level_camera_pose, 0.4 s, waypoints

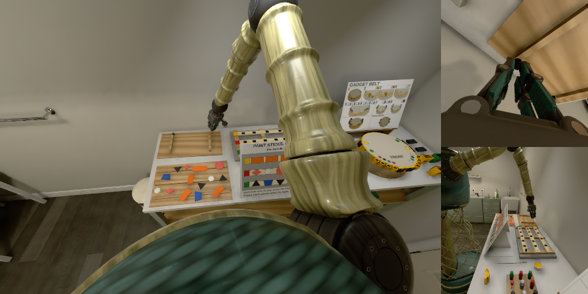R -55 713 783, -22 93 30, -81 -1 -58, 13. Base. Head -27 50. Camera 818, 0 76 65, 100 0 0
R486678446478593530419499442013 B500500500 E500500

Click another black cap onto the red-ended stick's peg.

R523679444478593530419500442000
